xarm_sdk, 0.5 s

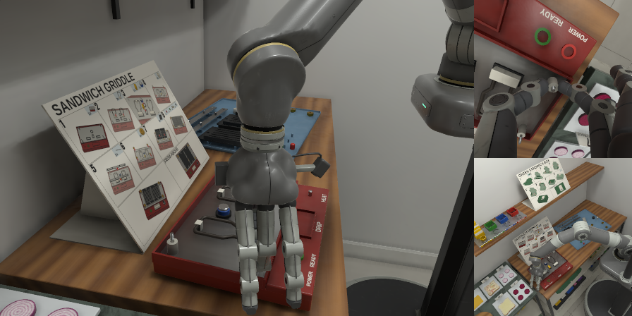R 467 528 930, -3 6 -100, -38 92 7, 12, tips 0 -18 175, 30 95 176, 0 17 177, -30 99 175. Base. Camera 403 980 1301, 20 -89 -42, -97 -23 3
arm.set_servo_cartesian([466.8, 527.6, 929.7, 176.0, 0.0, -157.8])
arm.set_gripper_position(67)
arm.move_thumb(0.0, -18.5, 175.0)
arm.move_index(30.3, 95.0, 175.9)
arm.move_middle(0.0, 16.8, 177.3)
arm.move_ring(-30.3, 99.4, 174.9)
base.move(0.0, 0.0, 0.0)

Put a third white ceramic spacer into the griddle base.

arm.set_servo_cartesian([466.7, 527.6, 929.9, 176.0, 0.0, -157.8])
arm.set_gripper_position(98)
arm.move_thumb(0.0, -22.3, 175.0)
arm.move_index(30.3, 94.9, 176.0)
arm.move_middle(0.0, 19.6, 177.6)
arm.move_ring(-30.3, 99.2, 175.0)
